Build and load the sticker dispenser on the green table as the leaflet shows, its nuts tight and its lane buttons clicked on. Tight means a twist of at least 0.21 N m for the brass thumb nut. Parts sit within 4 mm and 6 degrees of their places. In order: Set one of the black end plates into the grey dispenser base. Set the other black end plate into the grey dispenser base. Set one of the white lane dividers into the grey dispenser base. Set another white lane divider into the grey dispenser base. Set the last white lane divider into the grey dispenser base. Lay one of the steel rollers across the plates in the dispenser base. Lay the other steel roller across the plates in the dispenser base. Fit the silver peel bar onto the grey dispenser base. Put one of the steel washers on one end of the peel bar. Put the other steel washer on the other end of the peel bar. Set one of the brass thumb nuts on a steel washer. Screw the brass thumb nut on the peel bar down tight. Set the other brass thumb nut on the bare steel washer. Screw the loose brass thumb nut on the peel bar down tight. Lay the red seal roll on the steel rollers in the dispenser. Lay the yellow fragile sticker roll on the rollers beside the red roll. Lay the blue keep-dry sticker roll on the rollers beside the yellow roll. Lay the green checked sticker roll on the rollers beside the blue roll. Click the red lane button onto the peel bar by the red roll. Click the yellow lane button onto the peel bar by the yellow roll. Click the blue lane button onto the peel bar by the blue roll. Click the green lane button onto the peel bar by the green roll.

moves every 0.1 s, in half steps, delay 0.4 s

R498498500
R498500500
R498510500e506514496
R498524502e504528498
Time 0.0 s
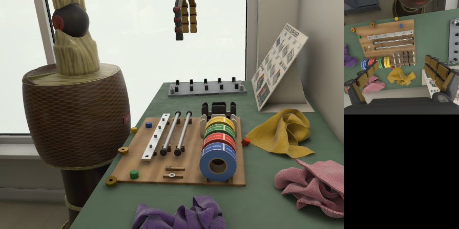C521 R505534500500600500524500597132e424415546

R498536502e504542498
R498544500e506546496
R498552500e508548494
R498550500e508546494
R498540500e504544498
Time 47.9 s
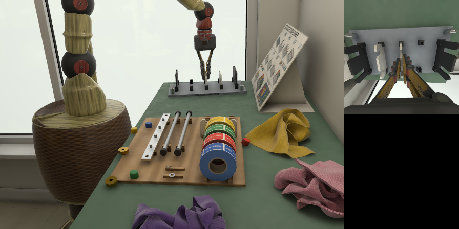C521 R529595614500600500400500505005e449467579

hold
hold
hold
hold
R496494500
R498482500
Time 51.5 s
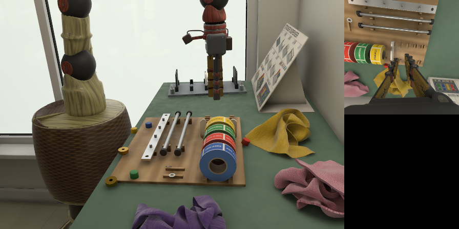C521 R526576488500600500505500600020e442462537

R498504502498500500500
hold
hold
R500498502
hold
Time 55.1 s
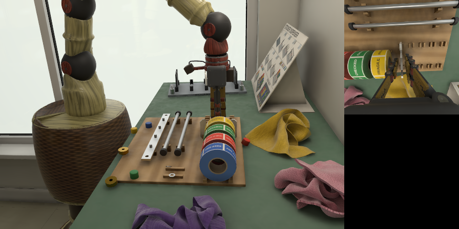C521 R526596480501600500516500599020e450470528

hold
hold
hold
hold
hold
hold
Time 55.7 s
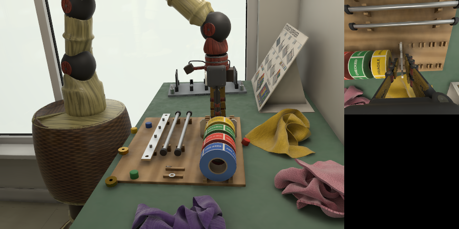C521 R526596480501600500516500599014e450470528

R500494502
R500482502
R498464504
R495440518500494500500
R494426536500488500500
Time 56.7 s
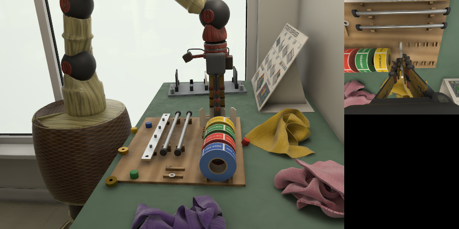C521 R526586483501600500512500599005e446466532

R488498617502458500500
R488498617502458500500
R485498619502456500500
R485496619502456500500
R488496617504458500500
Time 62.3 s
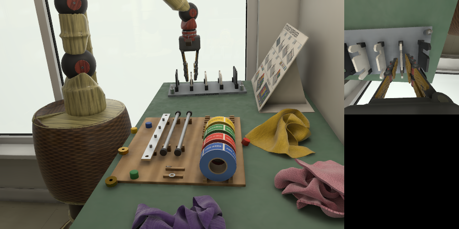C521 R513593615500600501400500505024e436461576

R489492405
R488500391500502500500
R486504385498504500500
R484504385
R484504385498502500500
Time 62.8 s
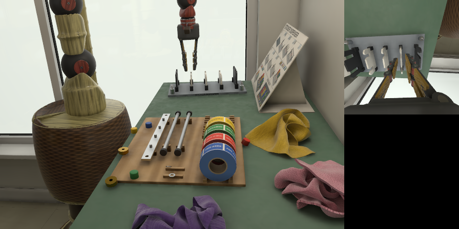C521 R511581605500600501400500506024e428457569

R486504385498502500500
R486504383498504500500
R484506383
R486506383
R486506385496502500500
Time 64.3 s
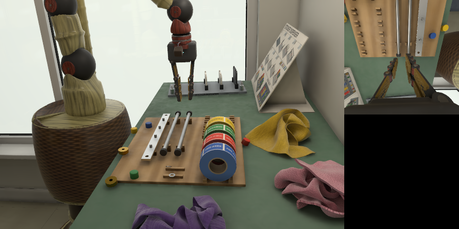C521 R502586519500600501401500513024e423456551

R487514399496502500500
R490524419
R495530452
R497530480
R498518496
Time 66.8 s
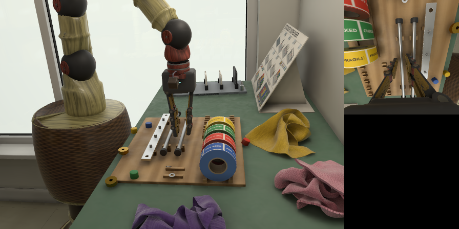C521 R499599478500600500401500516024e436464531

hold
hold
R500496502500500500476
hold
hold
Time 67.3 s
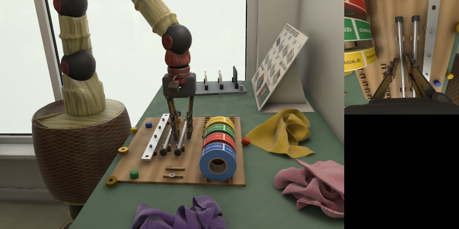C521 R499602478500600500401500516024e437465530

hold
hold
hold
hold
hold
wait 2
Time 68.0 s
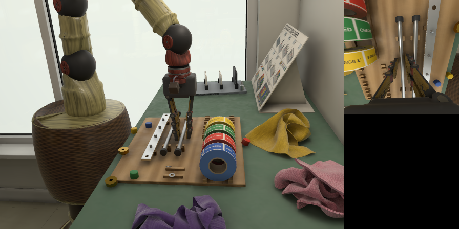C521 R499602478500600500401500516014e437465530

R498490502
R498476502
R501450514500496500500
R506426532500490500500
R515422559500480500500
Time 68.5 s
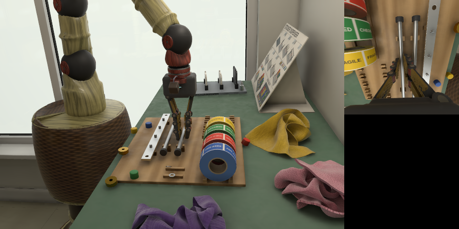C521 R499602478500600500401500516011e437465530

R521442587500472500500
R528466606502464500500
R532480614502462500500
R530488616502462500500
R530488616502462500500
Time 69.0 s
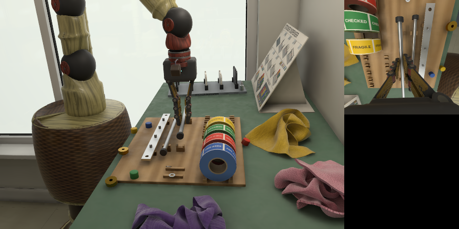C521 R501588486500600499400500506011e430459540

R528488614504460500500
R530488614504460500500
R530488614504462498500
R530488614504462498500
R530488614504462500500
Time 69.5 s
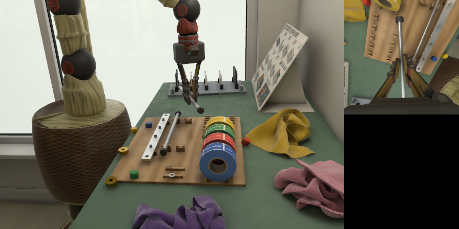C521 R509584516500600498404499473011e427457550

R530488614502462500500
R530488612502462500500
R530488612504460500500
R532488612504460500500
R530488612504462500500
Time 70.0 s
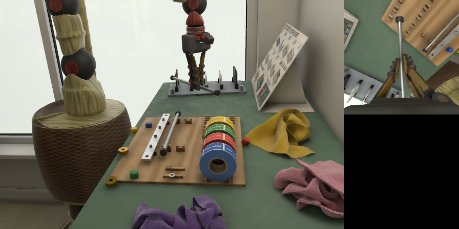C521 R517582545500600499418499442011e429457557

R530488614502462500500
R530486614502462498500
R530488614502462500500
R530488612504462500500
R532488612504460500500
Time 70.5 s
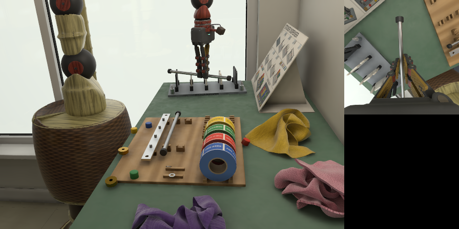C521 R525580575500600499443499418011e435459564

R532486612502460500500
R528492606502464500500
R523504591502470500500
R517516563504478498500
R508524531
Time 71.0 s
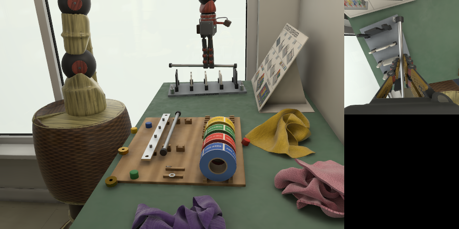C521 R534577604500600499474499403011e445462574

R500522508502496500500
hold
hold
hold
R498496500
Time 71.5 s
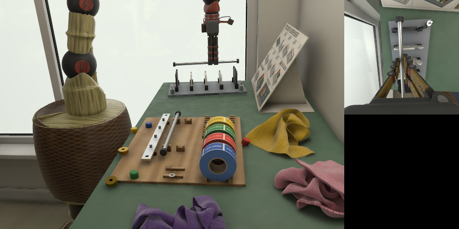C521 R539581621500600500494500400011e451466581

hold
R498496498
hold
R496494496
hold
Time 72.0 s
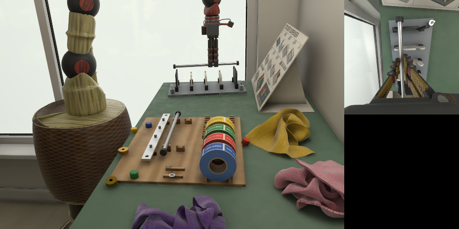C521 R538582622500600500494500400011e452467581

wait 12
R494504498502500500500
R492516500
R494524500
R496528500
R498536498
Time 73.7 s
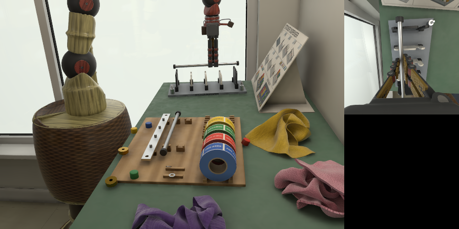C521 R538582621500600500494500400011e452467581

R498540498
R498536498
R496528498
R496514498
hold
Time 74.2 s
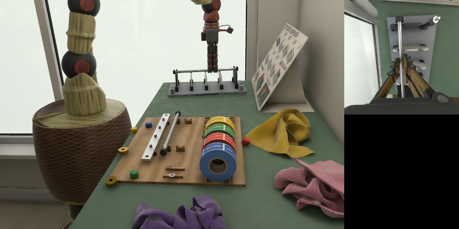C521 R538591621500600501494501400011e455470583

hold
R498498500500500498513
hold
hold
R498496498500500500500
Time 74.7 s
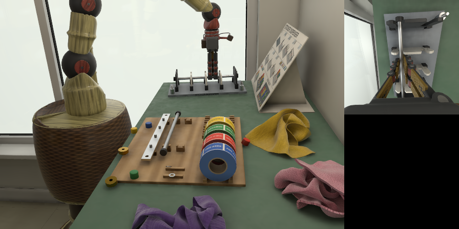C521 R538597621500600501494501400011e456471583

hold
hold
R496488498
R496476500
R498452498
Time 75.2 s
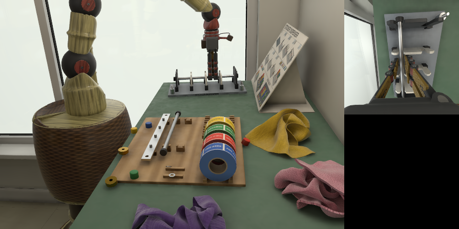C521 R538597621500600501495501400024e456471583

R498426496
R493422482500506500500
R482444457500514500500
R472472428500524500500
R465492404500532500500
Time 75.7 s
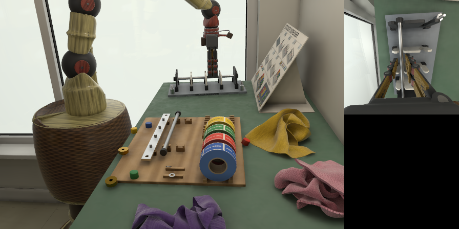C521 R537593621500600501495501400024e454469582

R462500392500536500500
R460504388500538502500
R458504390498538502500
R460504390498538502500
R460504390498536500500
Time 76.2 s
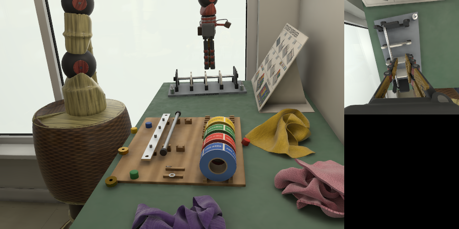C521 R533581608501600501479501402024e445463574

R460504390498536500500
R460504390498538500500
R460504388498538502500
R460504388498538502500
R460504390498538502500
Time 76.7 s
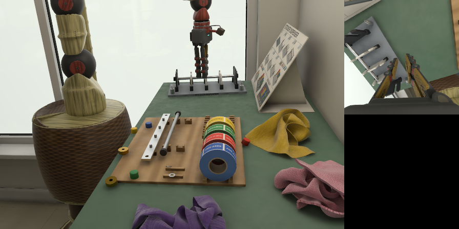C521 R523583579501600502448502415024e434459564

R460504390498538500500
R460504388498536500500
R460504388496536502500
R462504388496538502500
R462506390498538502500
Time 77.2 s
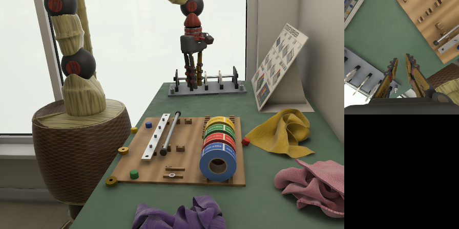C521 R513585551501600502422502437024e425457557

R462504388498538500500
R460504388498538502500
R460504388496538502500
R462504388496538502500
R462504388498536500500
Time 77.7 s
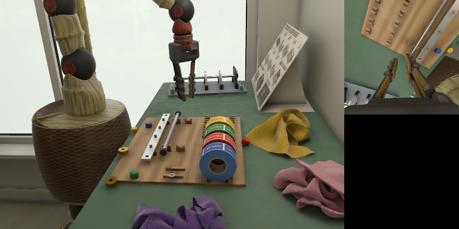C521 R502587520501600502405501469024e422457550

R464508396498534500500
R469518410498530502500
R479526437496522502500
R490532465496512502500
R497524488
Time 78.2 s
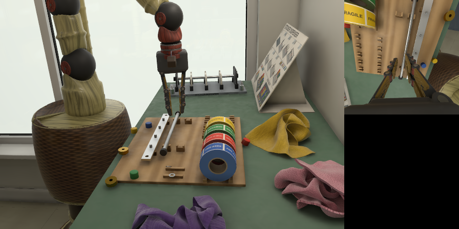C521 R492588491501600502400501502024e424458541

R498510498
hold
hold
hold
R500498502
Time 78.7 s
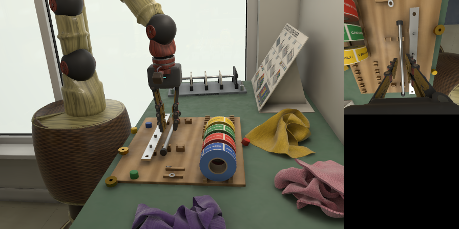C521 R489595479500600500401500516024e428461535

hold
R502498504
R502498504
R500498504
hold
hold
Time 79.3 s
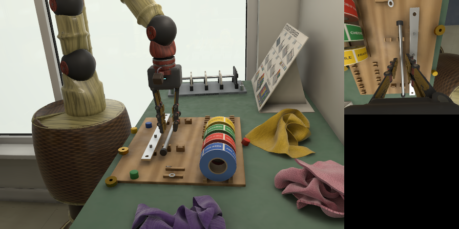C521 R489595479500600500401500515024e428461535

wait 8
R498496502
hold
hold
R498510500
R498522500500502500500
R498530502
R498526502
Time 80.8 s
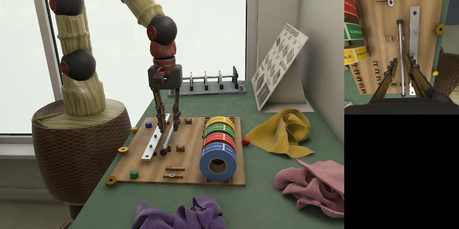C521 R489595480500600500401500515024e428461536

R498514502500500498500
Re509498488
R498496502
hold
R500498500500500500476
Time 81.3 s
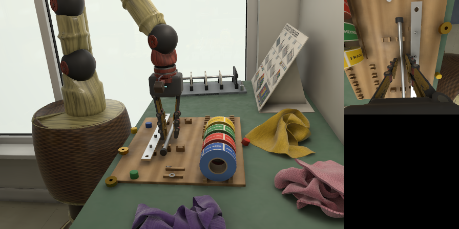C521 R489602480500600500401500516024e431463533

hold
hold
hold
hold
hold
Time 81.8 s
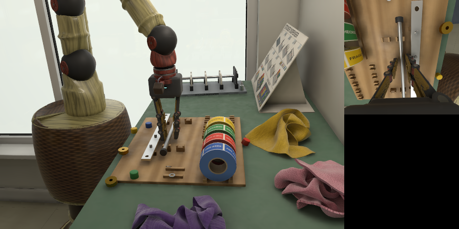C521 R489602479500600500401500516024e431462533

hold
hold
R498494502
R498482504
R500464506500498500500
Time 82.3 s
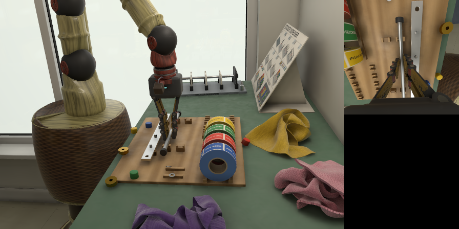C521 R489602479500600500401500516011e431462533

R505440522500492500500
R514428543500484500500
R526438572500474500500
R535460596502466500500
R540478608502460500500
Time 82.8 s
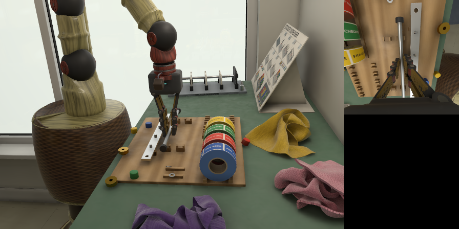C521 R489598480500600500401500515011e430461534

R542484610502458500500
R540484610504458498500
R538484610504458498500
R540484610504458498500
R542484610502458498500
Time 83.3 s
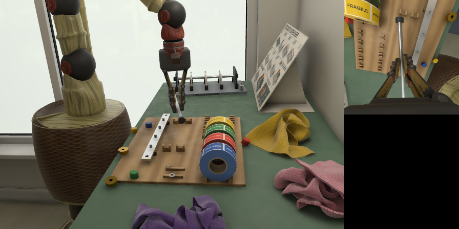C521 R497587501500600499401500488011e424457546

R542484610502458500500
R540484610504458500500
R540486610504458500500
R540486608504458498500
R540484608504458498500
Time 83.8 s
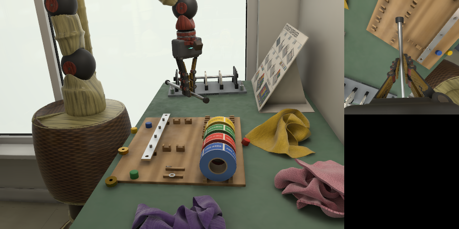C521 R509583533500600499414500449011e423456554

R540484608504458500500
R540484608502458500500
R540486608502458500500
R540484608504458498500
R540484608504458498500
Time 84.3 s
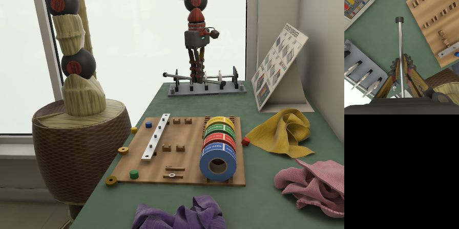C521 R520580561500600500439500421011e429457559

R540484608504458500500
R540486606502460500500
R537496594502464500500
R528508578502470498500
R515520547504482498500
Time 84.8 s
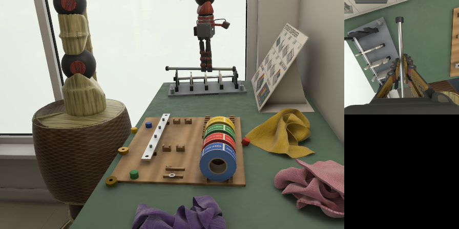C521 R529578587500600500469500405011e437459566

R505524518502492500500
R500516502502498500500
hold
hold
hold
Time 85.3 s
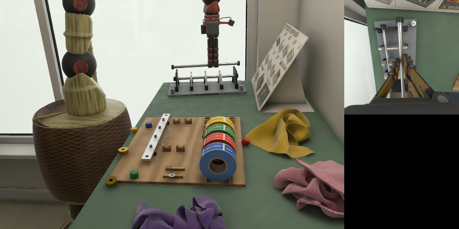C521 R537580607500600500494501400011e447463574

hold
hold
R498496496
hold
R498496496
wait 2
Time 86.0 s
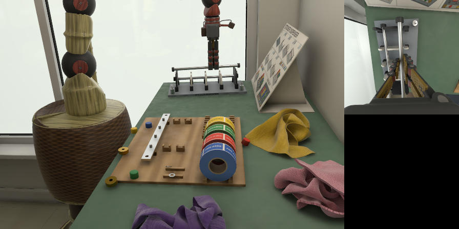C521 R537582607500600501495501400011e448464575

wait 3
R496506500
R496516500500500502500
R496526500
R498528500
R498536498
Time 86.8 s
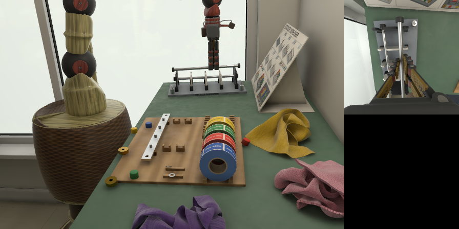C521 R537582606500600501495501400011e448464574

R498540498
R496538498
R496528498
R498514498
hold
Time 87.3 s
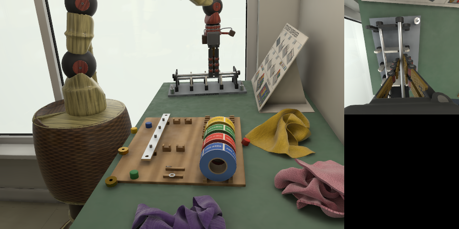C521 R537591606500600501495501400011e451466576

hold
R496494500
hold
hold
hold
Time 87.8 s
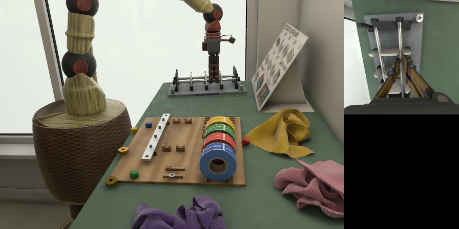C521 R537597606500600501495501400011e454469577

R496494498
hold
hold
hold
R498496500500500500525
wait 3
